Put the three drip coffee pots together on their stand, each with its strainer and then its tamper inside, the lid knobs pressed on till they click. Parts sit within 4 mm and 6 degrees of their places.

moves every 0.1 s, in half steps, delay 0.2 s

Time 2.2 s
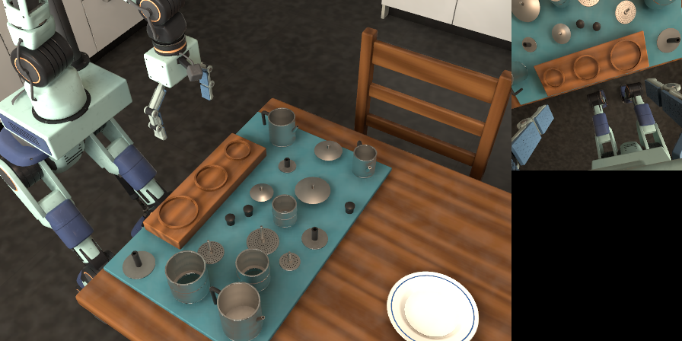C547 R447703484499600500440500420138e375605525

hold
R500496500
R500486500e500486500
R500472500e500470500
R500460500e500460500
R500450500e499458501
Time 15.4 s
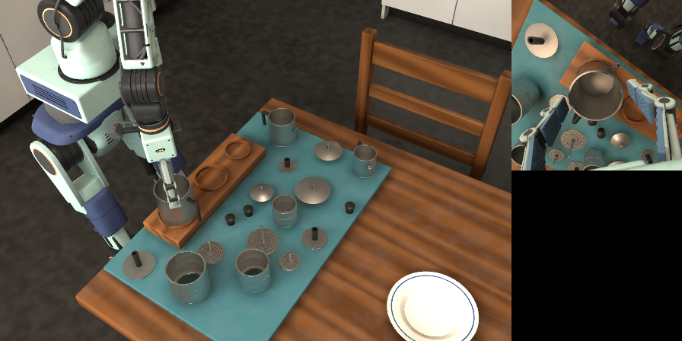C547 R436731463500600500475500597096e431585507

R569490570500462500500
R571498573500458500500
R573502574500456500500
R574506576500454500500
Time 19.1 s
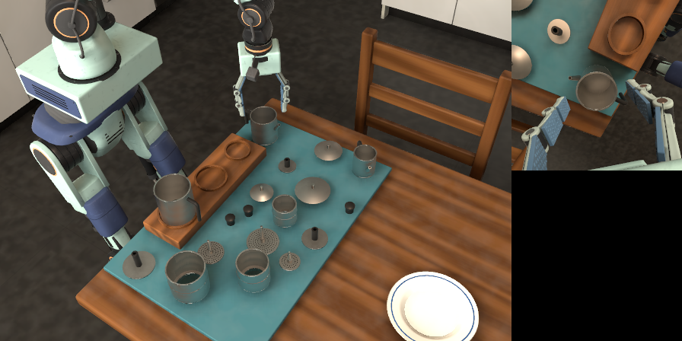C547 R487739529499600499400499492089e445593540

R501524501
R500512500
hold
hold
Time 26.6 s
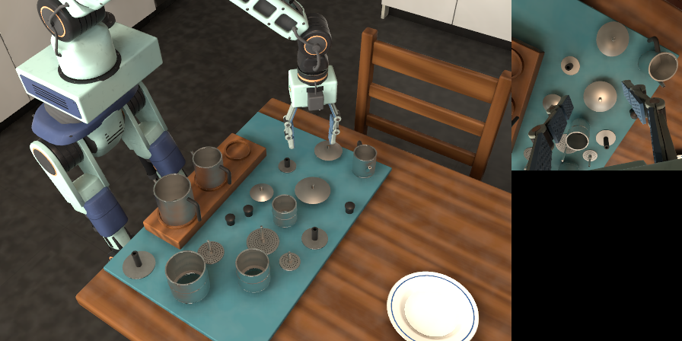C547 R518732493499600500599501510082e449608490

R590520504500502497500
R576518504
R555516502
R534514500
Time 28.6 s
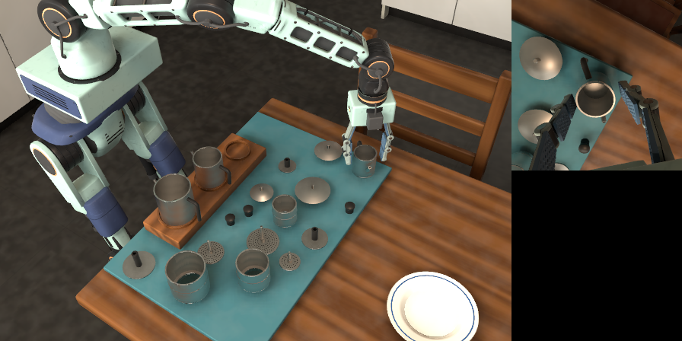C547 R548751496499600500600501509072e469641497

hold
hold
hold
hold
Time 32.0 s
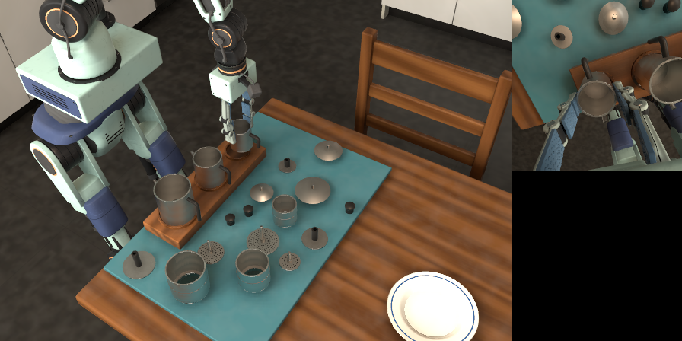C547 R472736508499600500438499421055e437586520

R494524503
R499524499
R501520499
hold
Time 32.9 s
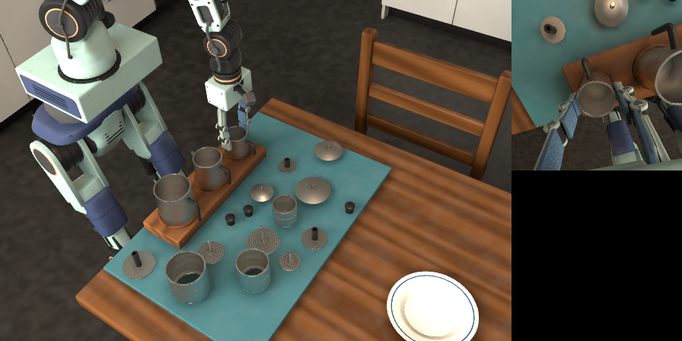C547 R469743510499600500438499422055e442590519

hold
hold
hold
hold
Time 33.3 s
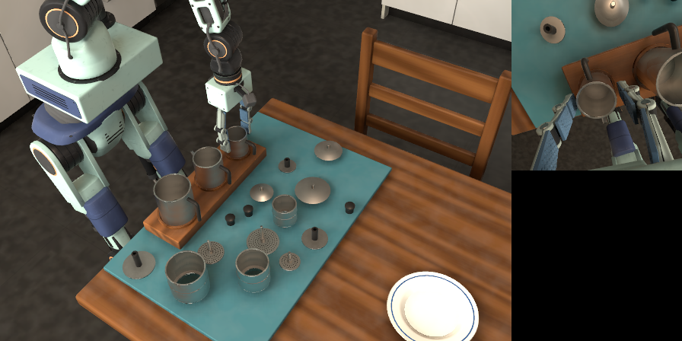C547 R469743510499600500438499422068e442590519

R500478500
R500456500
R497444489
R492442472500500500540
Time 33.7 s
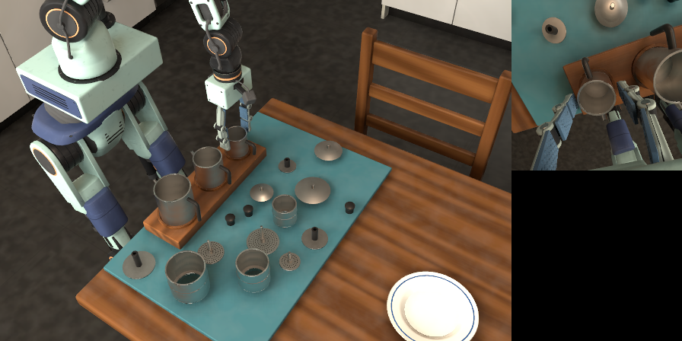C547 R469740510500600500438499422068e440589519

R485452442500498500540
R478464415499498501540
R476478398499498501536
R474488394
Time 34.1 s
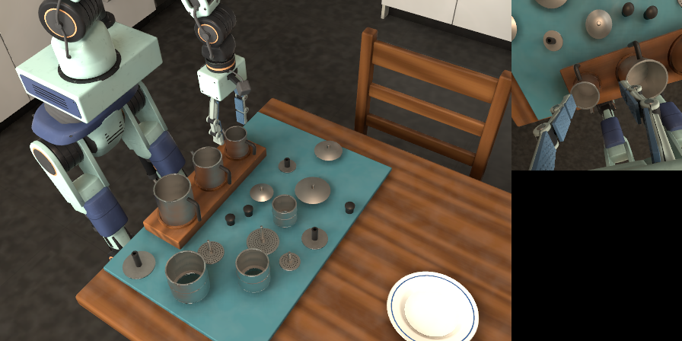C547 R467729501500600499438500421079e429582519

R473496395
R473500395500498500500
R473504395
R473508392497498500500
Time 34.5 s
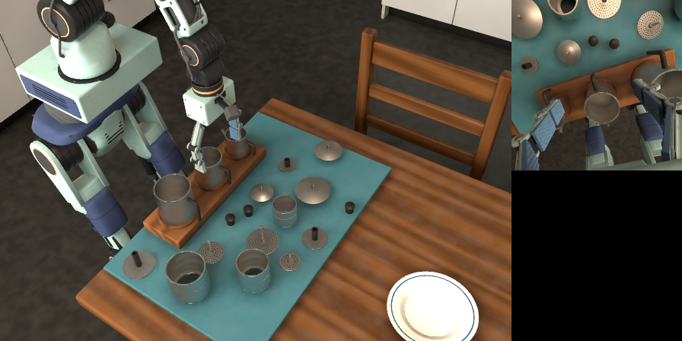C547 R461726478499600500439500421110e425582509

R474510396
R473510395
R473512395499498501500
R474514396
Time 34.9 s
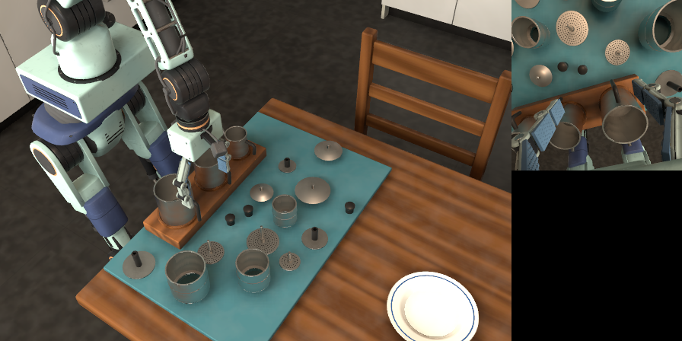C547 R455728454500600500440500420110e424586496

R474516399499498499500
R474518399
R477518411
R481518423
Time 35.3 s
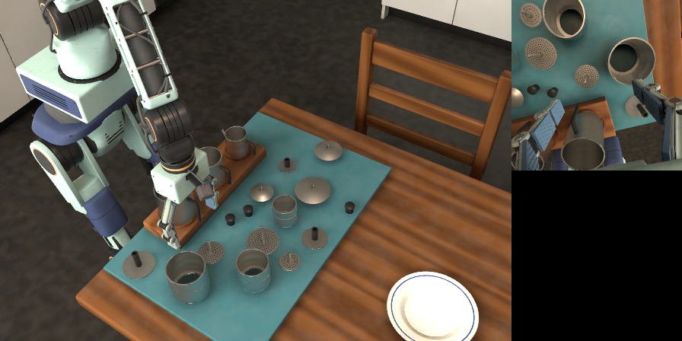C547 R449731432499600500442500419110e422593482

R486516446
R492514469
R497508486
R499502496499498501500
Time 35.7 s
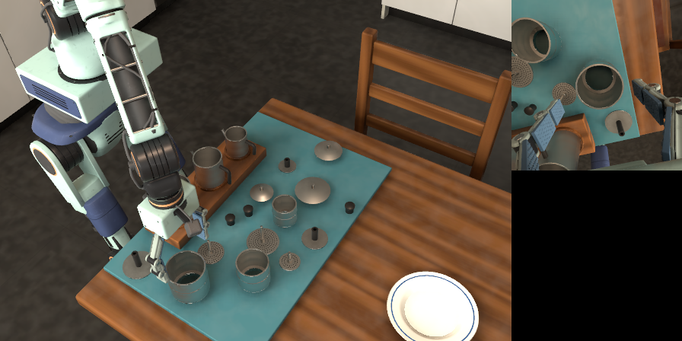C547 R446735417500600500442500419110e421600472

hold
hold
R500514503500500500490
R501530504
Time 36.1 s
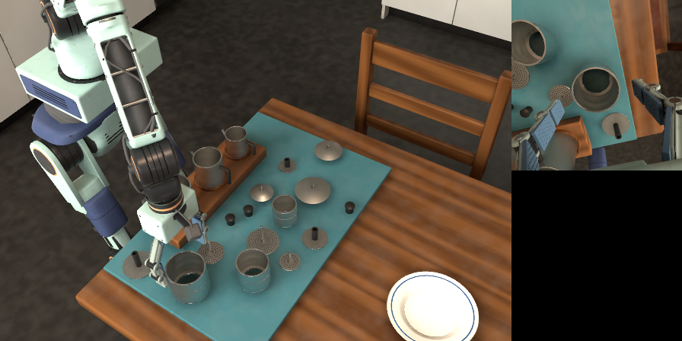C547 R445736416499600500443499418110e421602471

R500540503
R500542500
R500534500
R500524500
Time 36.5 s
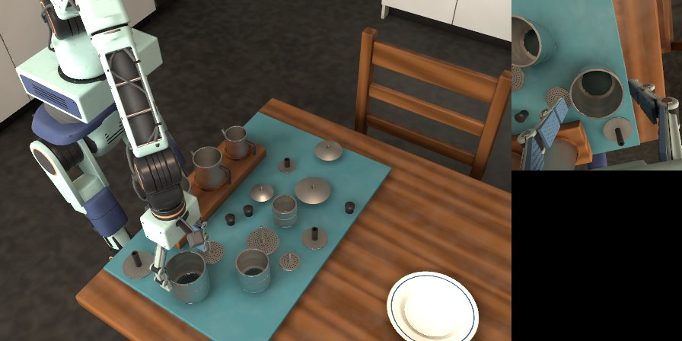C547 R445742416499600500443499418100e422604469

R500512500
hold
hold
R500500500500500500474
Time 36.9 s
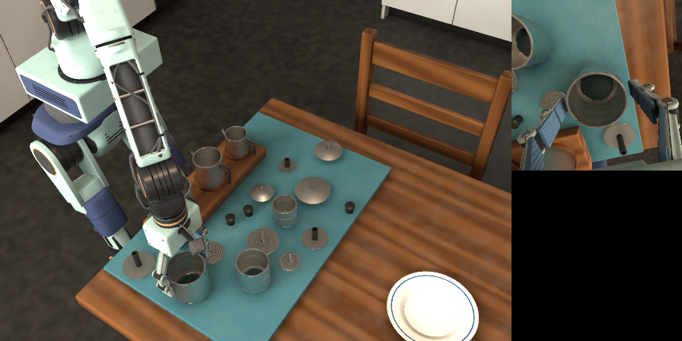C547 R445747416499600500443499418100e424608466

R500500500
hold
hold
hold
hold
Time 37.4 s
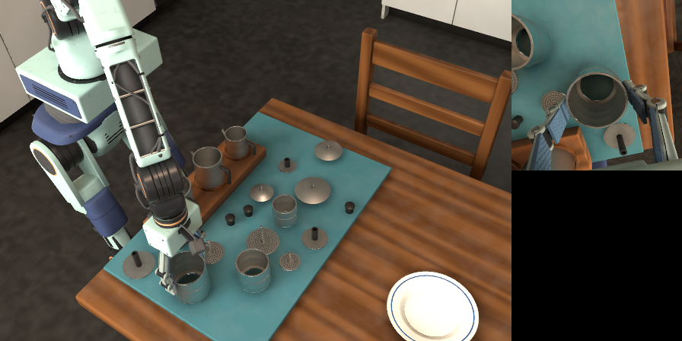C547 R445747416499600500443499418082e424608466

hold
hold
R501478504
R501456513
R498432533
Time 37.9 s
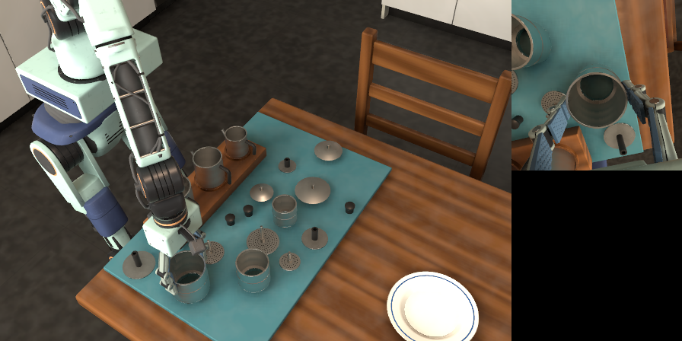C547 R445747416499600500443499418082e424608466

R498420552
R498412561
R495412564
R489418566501500501500
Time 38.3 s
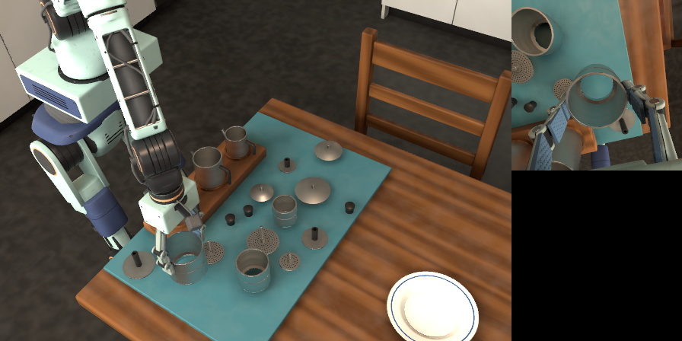C547 R445734423499600499442499418082e421597475

R485424571
R482440582
R478458592
R479478587
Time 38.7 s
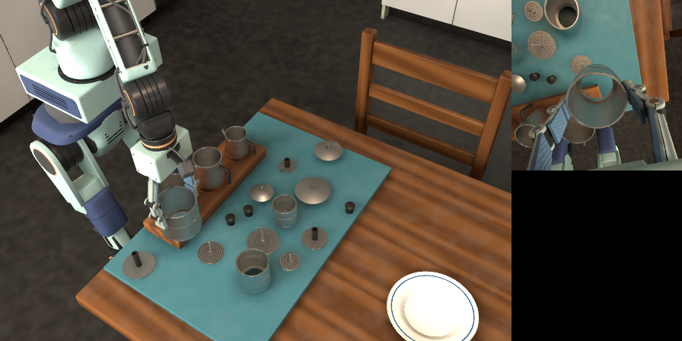C547 R443716437499600499442499418082e414583493

R482494576
R488506554
R493508532
R497504514
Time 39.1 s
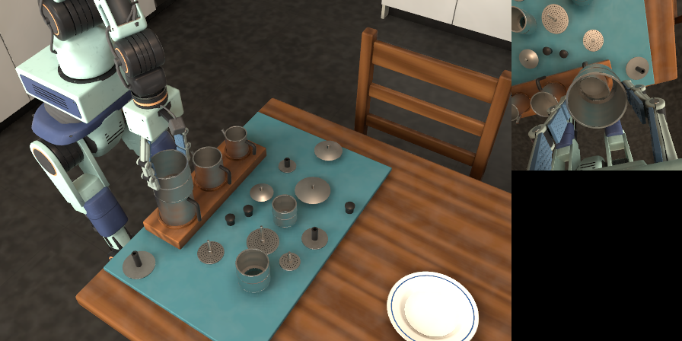C547 R439710456499600499442499418082e406576507

R500500503
hold
hold
hold
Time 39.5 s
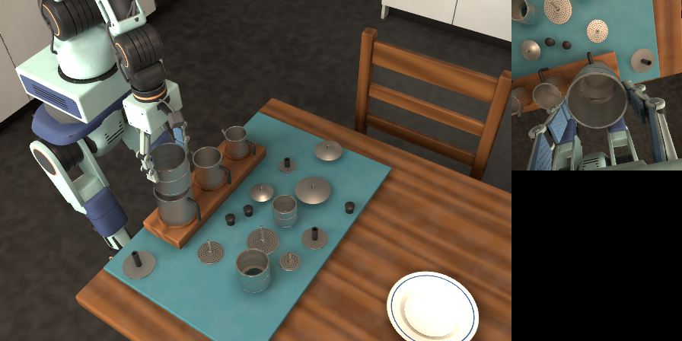C547 R438711461499600500442499418082e405575509

R494510508
R487520515
R490522513
R496522504
R500522500
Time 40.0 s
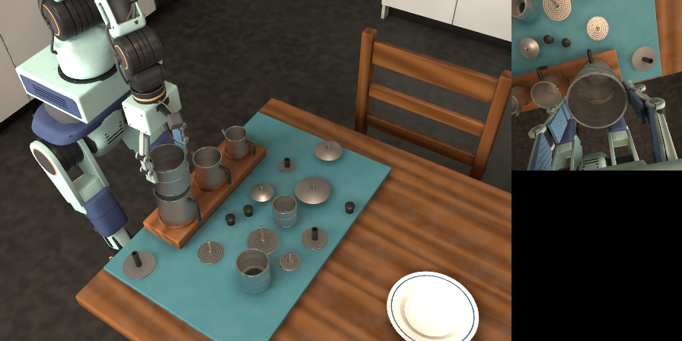C547 R437713462499600500442499418082e405575508

R499518499
R499510499
R500502500
hold
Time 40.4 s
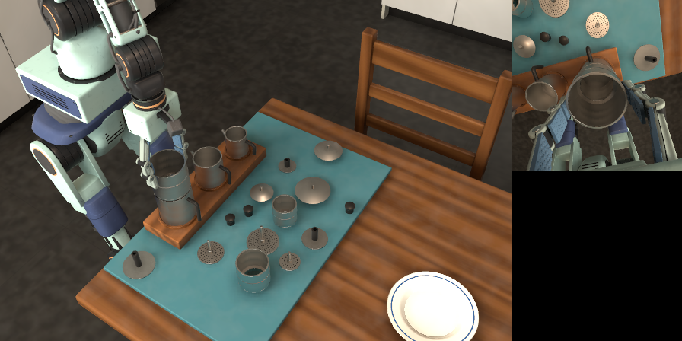C547 R436718463499600500442499418082e408577505

hold
R500502500500500500514
hold
hold
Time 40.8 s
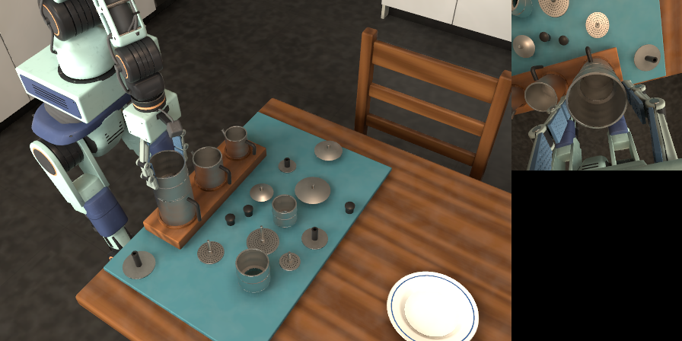C547 R436718463499600500442500418082e408577505

hold
hold
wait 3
R500478500
R501458499
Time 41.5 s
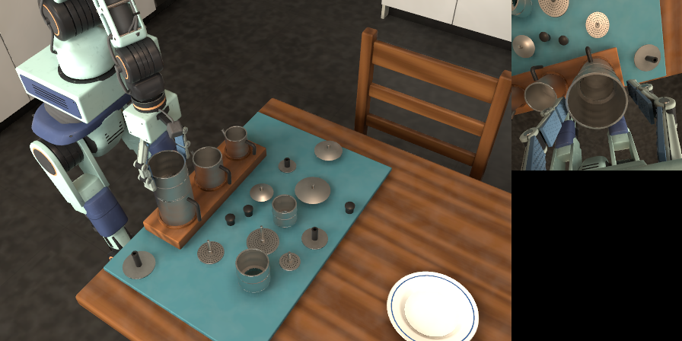C547 R436719463499600500442499418096e408577505

R507452493
R516460485
R537478464
R559498443
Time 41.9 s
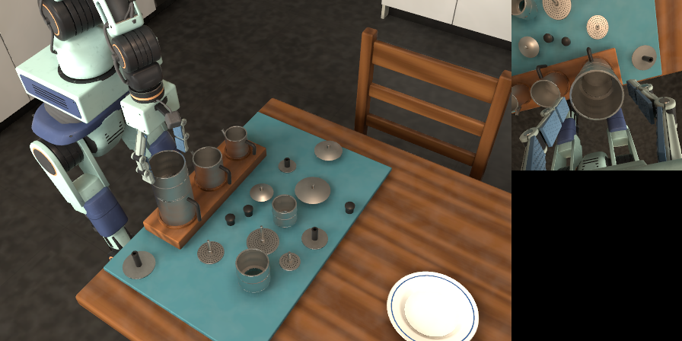C547 R437711462499600500442499418096e404575509

R570516431
R573526429
R572532430
R572538430
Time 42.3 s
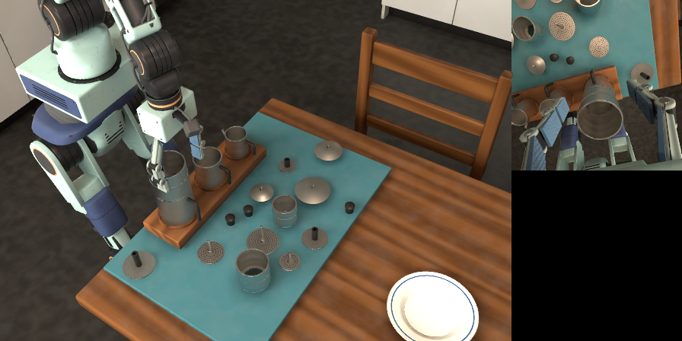C547 R448710451499600500442499418096e411579502

R570544431
R567546434
R566552436
R561558440
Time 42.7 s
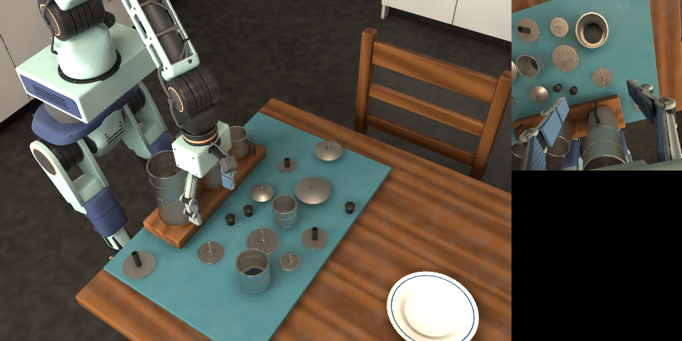C547 R464718435498600501442499418096e424590488

R550560448
R539558459497502497500
R524546476
R510532490
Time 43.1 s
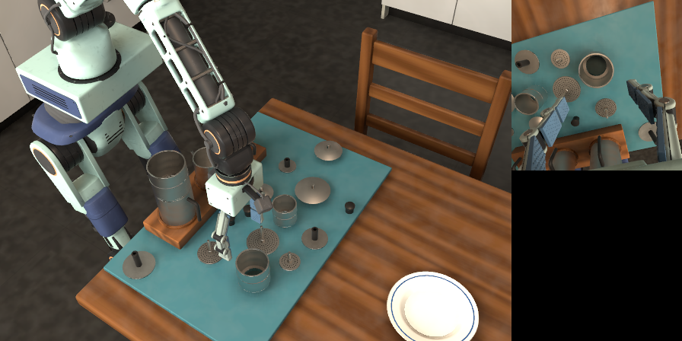C547 R477730423498600501443499418096e435606476

R503516497
hold
hold
hold
